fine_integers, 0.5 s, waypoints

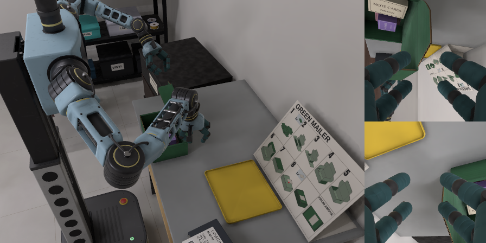R 443 -238 1003, 25 17 -95, -90 41 -16, 30, tips 19 -23 131, 19 23 131, -19 23 131, -19 -23 131. L 435 194 1028, 25 -70 -67, 95 32 2, 29, tips 18 23 131, 19 -22 131, -19 -23 131, -19 22 131. Base. Camera 145 -1023 1815, 22 72 -66, 95 -31 -2
44308,-23769,100276,-15590,23641,85,2999,1889,-2316,13082,1857,2303,13112,-1857,2271,13088,-1857,-2328,13116,43541,19356,102784,13906,19296,-6052,2949,1839,2324,13099,1857,-2244,13067,-1857,-2284,13086,-1857,2242,13079,0,0,0

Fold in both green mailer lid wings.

42630,-19991,102755,-13468,19562,5759,2958,1889,-2310,13080,1857,2306,13110,-1857,2277,13088,-1857,-2328,13118,43517,19326,102797,13914,19297,-6052,2953,1840,2256,13102,1857,-2273,13075,-1857,-2319,13060,-1857,2273,13086,0,-7,-3
